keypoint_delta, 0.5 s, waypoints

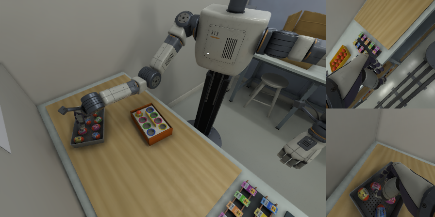R -402 608 476, -27 94 -22, -63 0 77, 26, tips 15 19 124, 15 75 126, 6 44 74, -10 40 66, -21 39 60. L 491 549 294, 28 95 15, 83 -31 46, 18, tips 15 -30 124, 21 -63 126, 4 -63 125, -13 -64 122, -28 -66 109. Base. Camera 688, 1 71 70, 100 -2 0

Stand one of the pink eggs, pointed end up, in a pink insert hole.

R501542501495501507506500493t500508500i500494500m500500499r500500500l499500499 L500500500503499502496501498t500500500i500500500m500501500r500500500l500500500 B500500500
